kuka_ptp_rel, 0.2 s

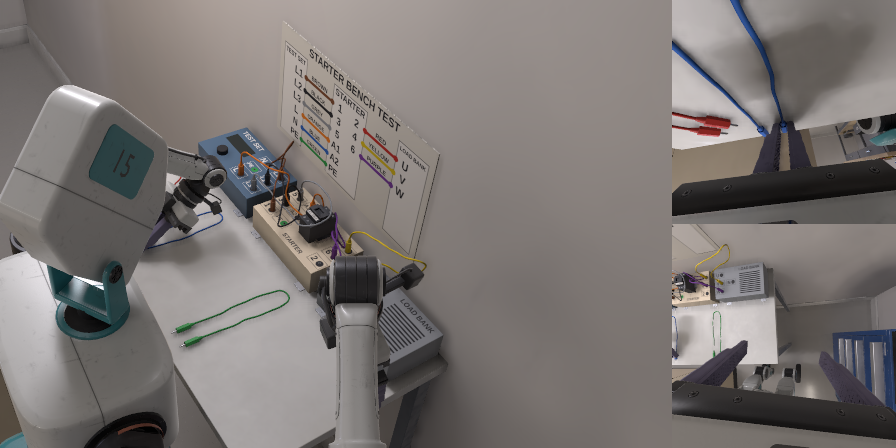R joints 134 55 -88 106 -59 102 -112, 384 -216 404, 22 17 -96, -13 -97 -20, 128. L joints 88 59 -126 63 107 -105 -1, 282 519 17, -76 1 -66, -1 -100 1, 13. Torso joints 395. Base. Camera -58 -731 1309, 43 59 -68, 85 -51 10

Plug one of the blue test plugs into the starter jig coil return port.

R: PTP_REL {A1 -0.08, A2 0.28, A3 -0.02, A4 0.48, A5 -0.06, A6 -0.20, A7 0.12}
L: PTP_REL {A1 4.60, A2 3.22, A3 -0.88, A4 5.04, A5 -0.69, A6 0.95, A7 2.52}
L: GRIP(0.0)
SET_torso({t1 2.0})
